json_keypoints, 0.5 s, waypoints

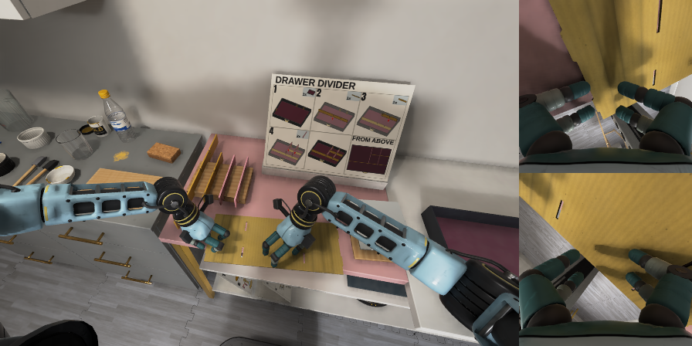R 370 -2 24, -25 26 -93, 66 -66 -36, 62, tips 19 -41 125, 19 37 124, -19 38 124, -19 -40 125. L 368 189 2, -7 -35 -93, -19 -92 36, 30, tips 19 21 109, 19 -25 109, -19 -22 109, -19 22 109. Base. Head 10 49. Camera 126 15 619, 65 11 -75, 17 -99 0
{"right": {"points": [400.7, -32.9, 136.1, 343.6, 25.1, 39.0, 397.1, -29.2, 9.5], "thumb": [18.6, -40.6, 124.9], "index": [18.6, 37.3, 124.0], "middle": [-18.6, 37.7, 123.8], "ring": [-18.6, -40.4, 124.6]}, "left": {"points": [376.2, 231.3, 114.1, 363.1, 166.5, 10.9, 372.4, 212.3, -6.9], "thumb": [18.6, 21.2, 109.2], "index": [18.6, -24.9, 109.3], "middle": [-18.6, -21.7, 109.0], "ring": [-18.6, 21.6, 108.9]}, "base": [0.0, 0.0, 0.000], "head": [0.173, 0.848]}

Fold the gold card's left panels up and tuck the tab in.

{"right": {"points": [401.8, -33.4, 125.8, 338.7, 29.7, 33.2, 398.8, -30.8, -2.7], "thumb": [18.6, -40.2, 124.8], "index": [18.6, 48.5, 126.2], "middle": [-18.6, 48.9, 126.2], "ring": [-18.6, -40.6, 124.4]}, "left": {"points": [352.0, 235.7, 118.7, 365.7, 168.4, 18.6, 375.4, 200.7, 4.8], "thumb": [18.6, 21.2, 109.3], "index": [18.6, -17.4, 108.8], "middle": [-18.6, -22.0, 109.1], "ring": [-18.6, 21.8, 109.0]}, "base": [0.0, 0.1, 0.000]}
